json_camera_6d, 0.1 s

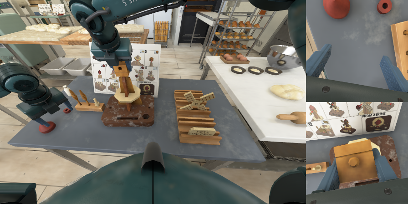R -124 -137 411, 1 26 97, 100 -1 -1, 50. L -403 57 436, -22 57 79, 51 -62 59, 86. Base. Head 0 46. Camera 449, 0 -69 -72
{"right": {"position": [-0.124, -0.137, 0.411], "rotation": [-0.005, -0.966, 0.257, 1.000, -0.008, -0.008], "gripper": 0.050}, "left": {"position": [-0.403, 0.057, 0.436], "rotation": [-0.834, -0.530, 0.155, 0.507, -0.624, 0.595], "gripper": 0.086}, "base": [0.000, 0.000, 0.000], "head": [0.000, 0.803]}

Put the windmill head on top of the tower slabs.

{"right": {"position": [-0.124, -0.133, 0.415], "rotation": [-0.008, -0.967, 0.255, 1.000, -0.011, -0.008], "gripper": 0.040}, "left": {"position": [-0.403, 0.057, 0.436], "rotation": [-0.834, -0.530, 0.155, 0.507, -0.624, 0.595], "gripper": 0.086}, "base": [0.000, 0.000, 0.000], "head": [-0.001, 0.801]}
